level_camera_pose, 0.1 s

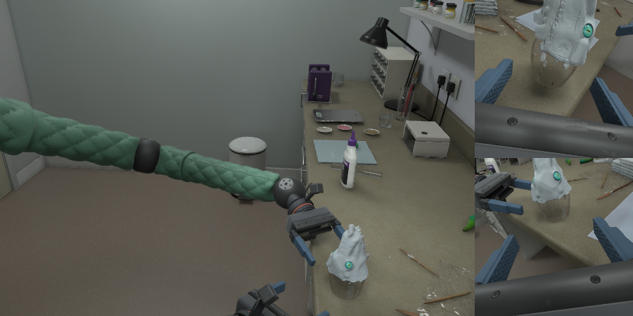R 118 577 574, 73 20 66, 67 0 -74, 96. L 215 596 744, 37 26 -89, -92 0 -39, 100. Camera 650, 0 43 90, 100 0 0
R529644394573520566567500426096 L554649436537526411408500461100

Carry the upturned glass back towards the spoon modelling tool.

R529644393573520566567500426096 L554649434538526411408501461094
